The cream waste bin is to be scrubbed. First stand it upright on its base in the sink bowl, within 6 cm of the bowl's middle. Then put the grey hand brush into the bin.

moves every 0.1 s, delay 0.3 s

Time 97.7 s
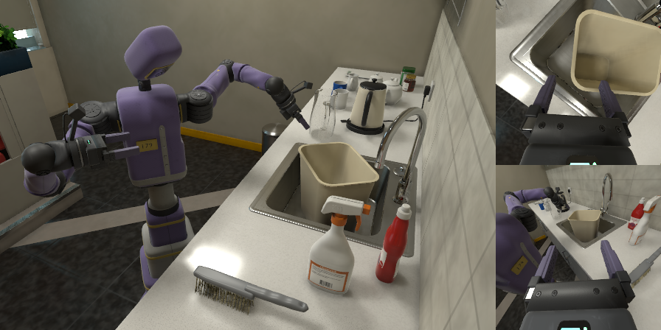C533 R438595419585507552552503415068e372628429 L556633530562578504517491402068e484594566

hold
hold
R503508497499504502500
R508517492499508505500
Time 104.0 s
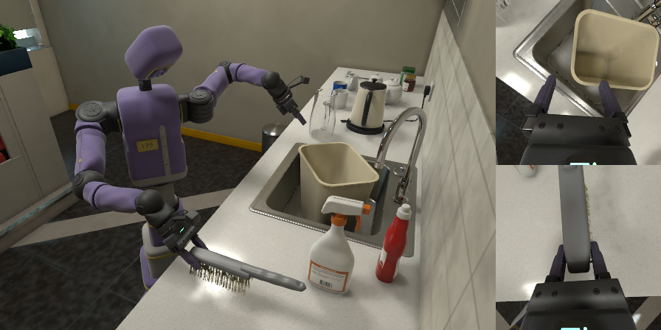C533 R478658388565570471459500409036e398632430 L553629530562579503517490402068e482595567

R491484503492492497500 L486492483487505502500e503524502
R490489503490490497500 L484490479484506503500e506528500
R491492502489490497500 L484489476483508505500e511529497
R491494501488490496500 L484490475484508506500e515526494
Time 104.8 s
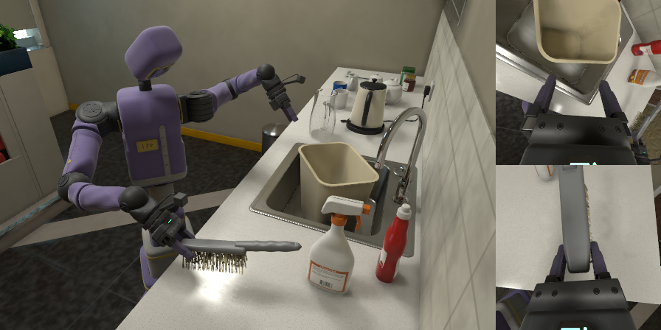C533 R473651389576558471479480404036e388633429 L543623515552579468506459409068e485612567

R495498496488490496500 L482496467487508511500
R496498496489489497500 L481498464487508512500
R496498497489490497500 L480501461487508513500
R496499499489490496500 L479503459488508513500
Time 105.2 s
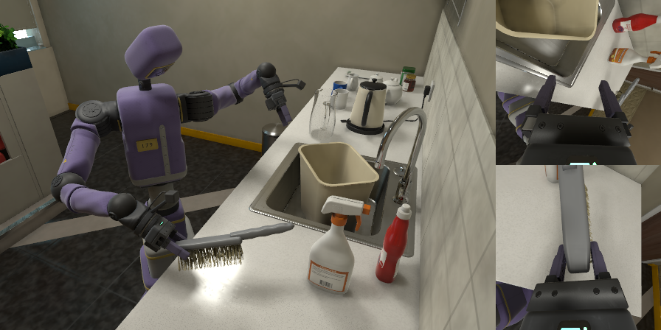C533 R470650387582551474492466406036e384634429 L537620503538577448502443418068e490615565

R495500501489490496500 L479505455489508514500
R495500504489490496500 L478507452490508514500
R496500506489490495500 L477508451491508513500
R496501508489489495500 L477510451491508513500
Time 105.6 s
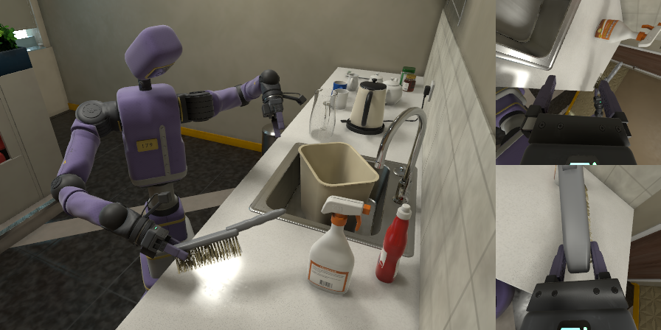C533 R469650386589542482507448415036e383635430 L528621483514569429506428431068e497616561

R496502510489490496500 L478511451492507513500
R496501510489491495500 L478512452494507512500
R496501510489491495500 L480513455495506511500
R497501509490492496500 L482512459495505509500
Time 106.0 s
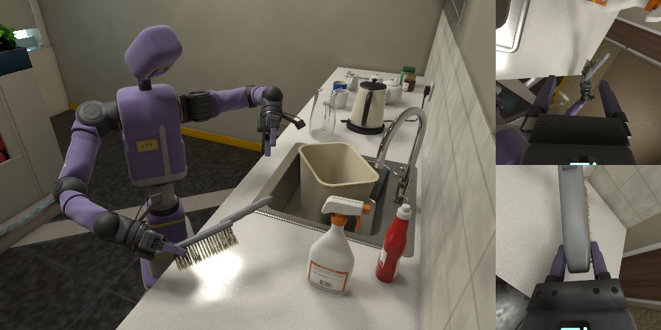C533 R468651388593535489516435425036e383638432 L520625464494561421512422438068e507614552

R497500507493495497500 L486511469497504506500
R497500506496497497500 L490509480498502503500
R498499504498498498500 L494504491
L497501498
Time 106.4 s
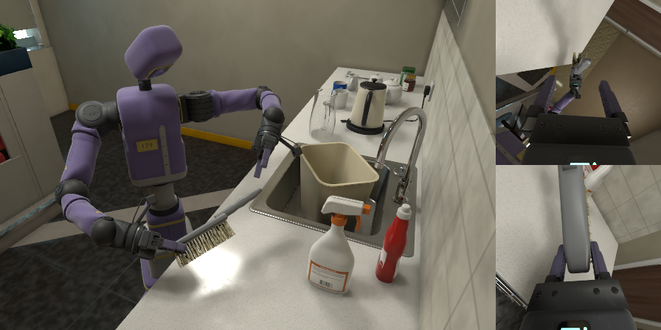C533 R466652391596528497521423440036e382642434 L512630443476552418520420443068e516610538

hold
hold
L496505492
L492509484
L491511481
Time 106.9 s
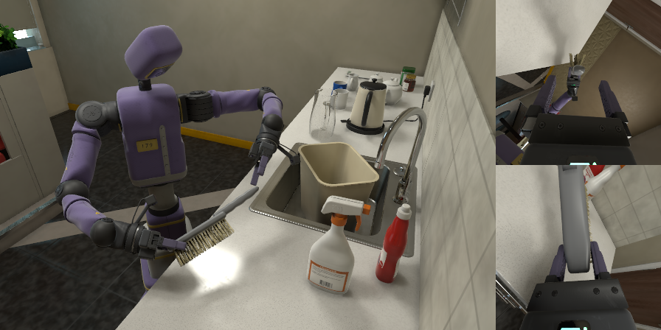C533 R466652393597526499521420444036e382643435 L510633437473550418521420444068e519609533

L491511481501499500500
L492509484
L493507488500499499500
L495503494
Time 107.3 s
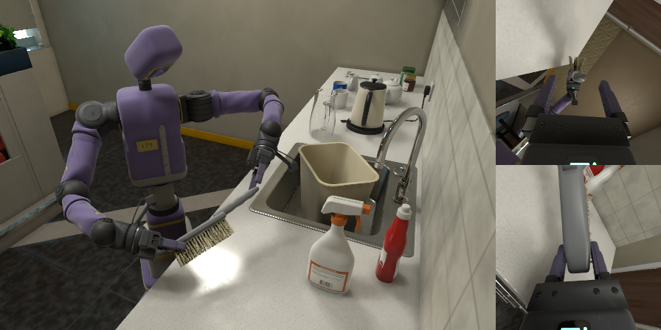C533 R466653393597526499521420444036e382643435 L508636431473550418521420444068e521608527

L497500499
hold
L498499501500500500460
L498499501500500500460
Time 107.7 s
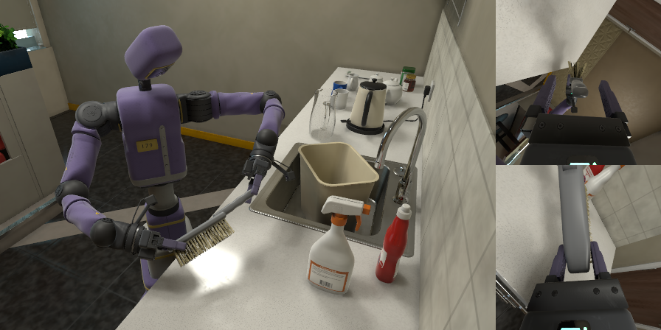C533 R466653393597526499521420444036e382643435 L505640425475551418521420444068e522608521

L498499501500500500460
L498499501500500500460
L498499501500500500460
L498499501500500500468
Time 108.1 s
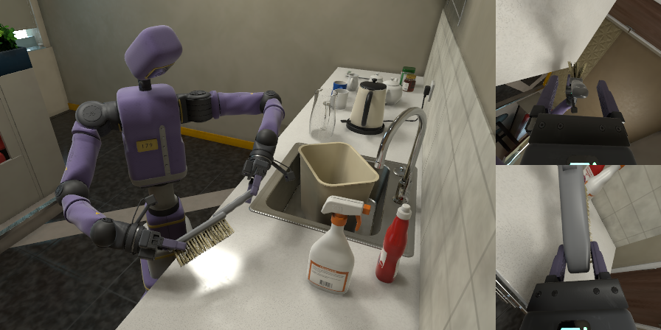C533 R466653393597526499521420444036e382643435 L505640425475551418521420444061e522608521

hold
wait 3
R498499501500500500532
hold
hold
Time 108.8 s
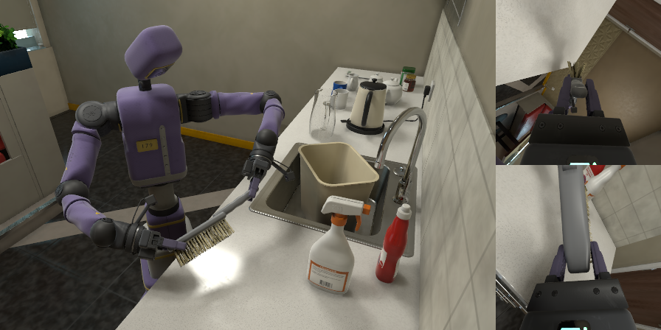C533 R466653393596526499522420444036e382643435 L505640425474551418522420444022e522608521

hold
hold
L498498501
R493497502
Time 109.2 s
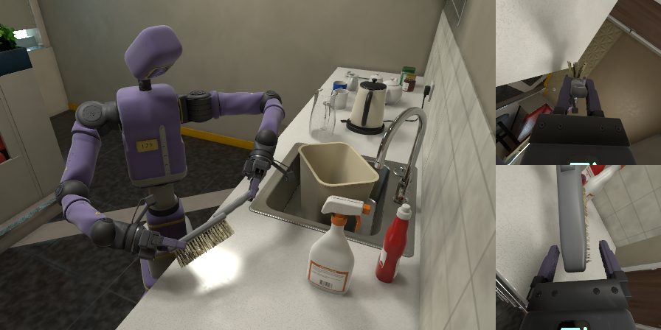C533 R466653392596527499522420444068e382643435 L505640426475552418521421443022e522608520

R482495501
R473494499
R469494498
R466495495
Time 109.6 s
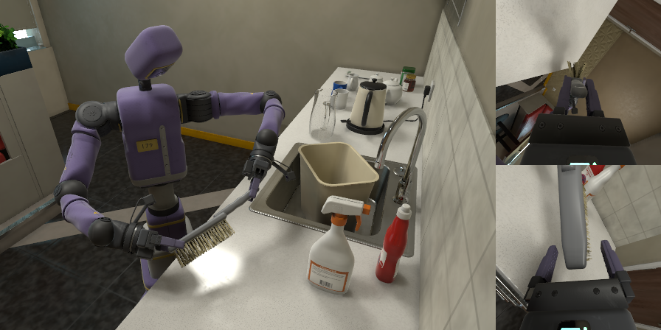C533 R465652393596527499522420444068e381643435 L506640426475552418521421443022e522608520

R464497491
R468499490
R475499492
R485499495
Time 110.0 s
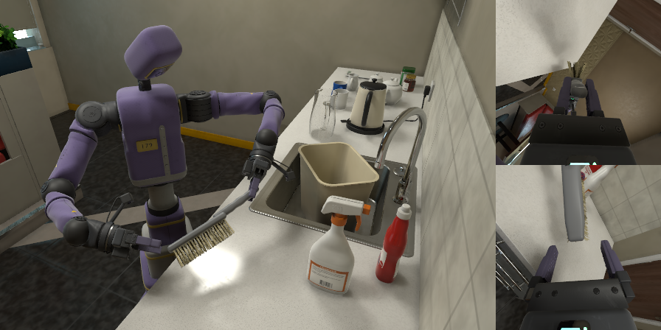C533 R450650390596527499522420444068e372642436 L505640426475552418521421443022e522608520

R493499499
R498499501
hold
hold
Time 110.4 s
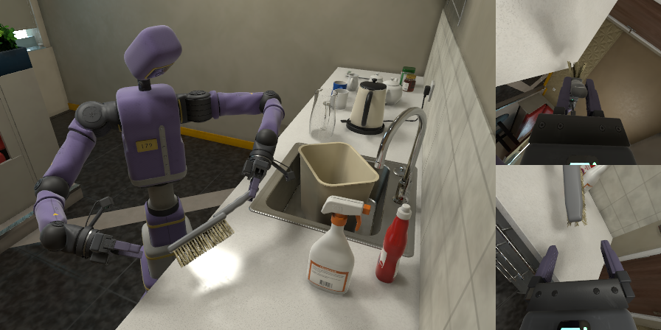C533 R442650387596526499522420444068e368640437 L505640425475552418521421443022e522608520

hold
L511496506498500496500
L526494513498501492500
L537493519497500490500
L545493522497499489500
L548494523497499488500
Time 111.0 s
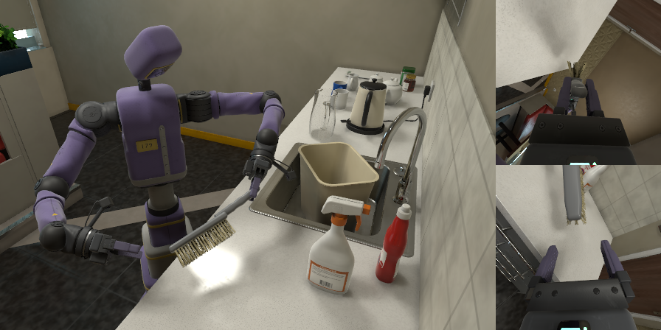C533 R441650387596527499522420444068e368640437 L506640426475552418520420443022e522608522

L547495524496498489500
L547494526496497489500e495504512
L547491527497497488500e496504509
L545488528498496487500e496502507
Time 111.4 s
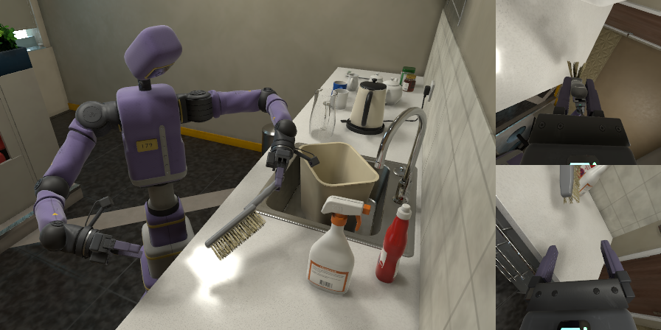C533 R441650387596527499522420444068e368640437 L527637436484554417503417445022e520609530

L543484529499496486500e497501505
L537476528501496484500e498500503
L531468526503496483500e499499502
L523463525504496484500
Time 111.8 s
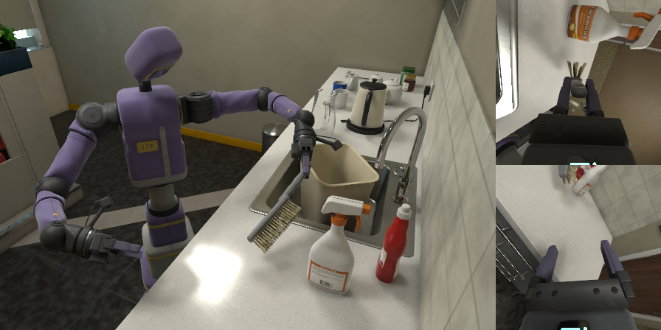C533 R441650387596527499522420444068e368641436 L548634447498554416489416447022e518610535

L517459523506496485500
L514456524507496486500
L512454525508495487500
L513456528508493488500
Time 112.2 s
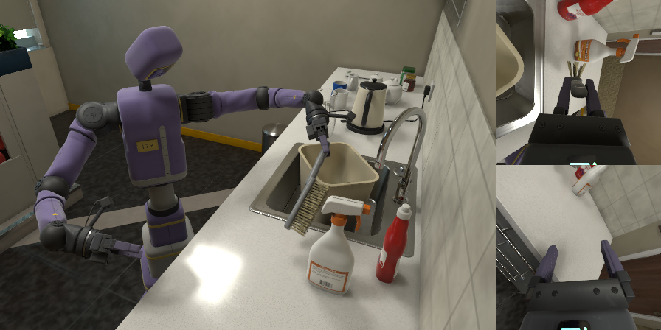C533 R441650387596527499522420444068e368641436 L562622459516558420471425440022e517609537

L515459533507491490500
L518466539506488492500
L522474544504485493500
L525484546502483495500
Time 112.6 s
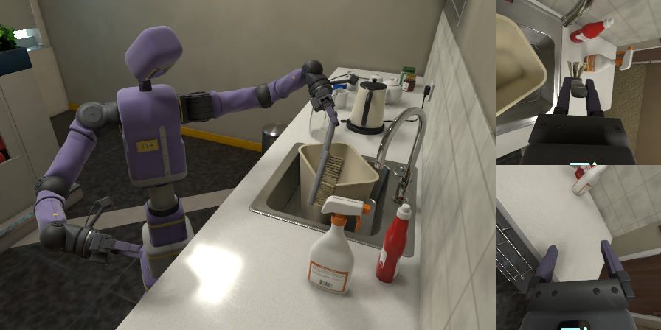C533 R441650387596527499522420444068e368641436 L568606469532564430462441429022e518606534

L525491546500482496500
L525496545500481496500
L523499543500481497500
L519500539501482497500
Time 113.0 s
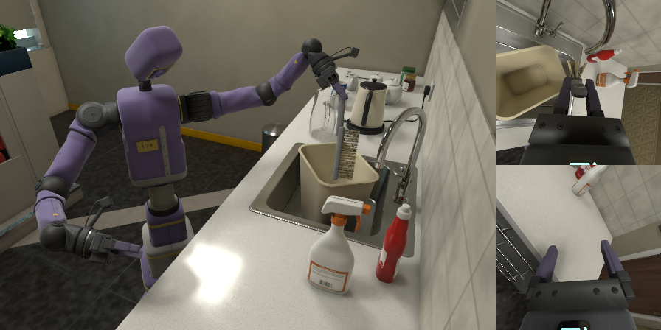C533 R441650387596527499522420444068e368641436 L579593490554565447473454416022e519603531

L516499535502482497500
L511498529503482497500
L505496522505483497500
L498493514508484498500
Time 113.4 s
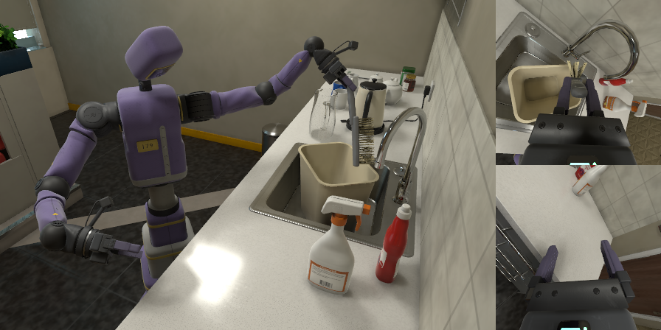C533 R441650387596527499522420444068e368641436 L590592508570563465495456410022e519603532

L491490506511486500500
L485489497512488502500
L480490490513489503500
L476494482513491505500
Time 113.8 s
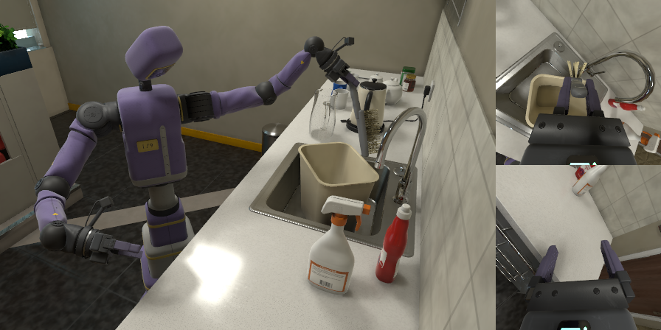C533 R441650387596527499522420444068e368641436 L593592519578562491517465408022e519603531

L475498478513493506500e501493485
L481502482509496504500
L488505488505499502500
L492506491504500502500
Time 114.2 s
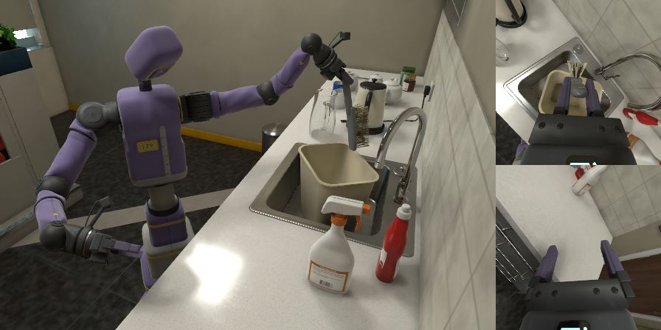C533 R441650387596527499522420444068e368641436 L585589514573566517534487407022e521601525

L492505491503500501500
L492504490503500501500e499498497
L492505490503500502500e499495499
L491505491503500502500e499493501
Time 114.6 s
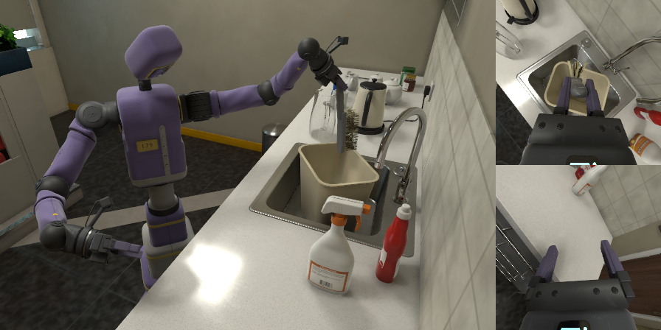C533 R441650387596527499522420444068e368640437 L580591508568568527537499407022e521600523

L491512489504501502500e498495503
L490526482505502503500e498498503
L489538476506503503500e501505499
L491544476505504502500
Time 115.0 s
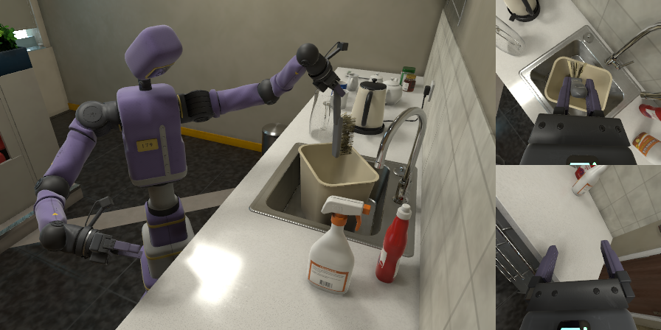C533 R441650387596527499522420444068e368640437 L577594503566569530537504407022e521598523

L494547478504505502500
L496548480504506501500
L498549482503506501500
L499549484503505501500
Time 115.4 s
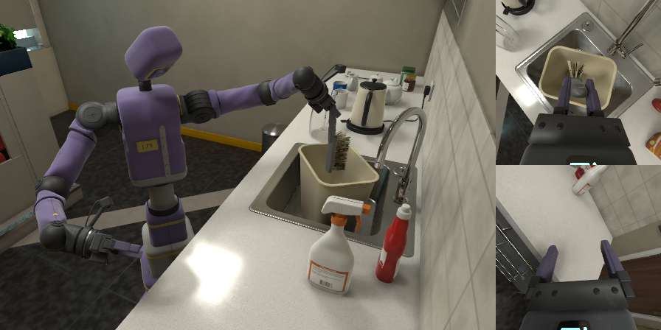C533 R441650387596527499522420444068e368641436 L574610493565569532533512407022e521601524

L499549486503505500500
L500548488502505500500
L501543490501504500500
L500534494501503500500
